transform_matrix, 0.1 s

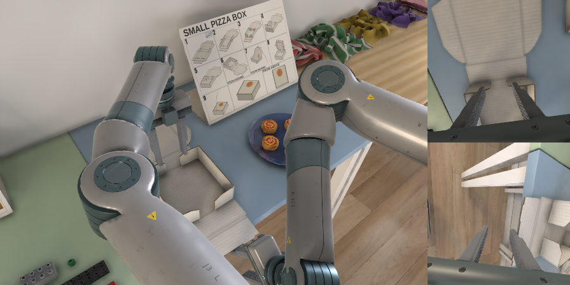R 428 99 711, 57 -4 -82, 82 -5 57, 50. L 735 92 804, -13 1 -99, -6 -100 0, 62. Base. Camera 219 349 1421, 56 -43 -71, -60 -80 1
right matrix: 0.064 0.817 0.573 0.428 0.998 -0.051 -0.040 0.099 -0.003 0.574 -0.819 0.711; gripper: 0.050
left matrix: 0.990 -0.059 -0.131 0.735 -0.058 -0.998 0.009 0.092 -0.132 -0.002 -0.991 0.804; gripper: 0.062
base: 0.000 0.000 0.000

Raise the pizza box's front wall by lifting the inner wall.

right matrix: 0.064 0.818 0.572 0.429 0.998 -0.051 -0.040 0.099 -0.003 0.573 -0.819 0.715
left matrix: 0.989 -0.058 -0.138 0.734 -0.058 -0.998 0.010 0.092 -0.139 -0.002 -0.990 0.795; gripper: 0.065
base: 0.000 0.000 -0.001
